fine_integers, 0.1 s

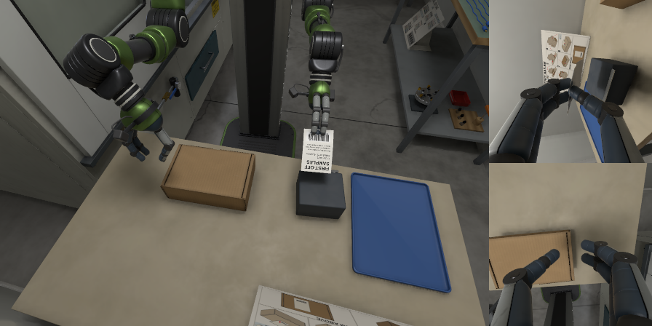R 671 -162 990, 19 -6 -98, -1 -100 6, 32, tips 0 -25 145, 12 24 147, -12 23 146. L 524 242 980, 98 3 -21, -21 -1 -98, 0, tips 0 6 143, 12 -5 146, -12 -5 146. Base. Camera 993 153 1472, -56 -14 -82, -18 98 -4
67125,-16239,98953,30657,-136,2950,3177,0,-2522,14529,1152,2385,14657,-1151,2346,14647,52391,24193,98037,-13876,13378,-10823,0,0,563,14340,1152,-547,14604,-1151,-520,14596,0,0,0

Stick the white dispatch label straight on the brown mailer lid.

67156,-16238,98933,30659,-136,2942,3164,0,-2496,14597,1151,2358,14667,-1151,2383,14657,55686,18969,98207,-14077,13914,-10757,0,0,-1747,12885,1151,1650,13407,-1151,1523,13453,-1,-11,0
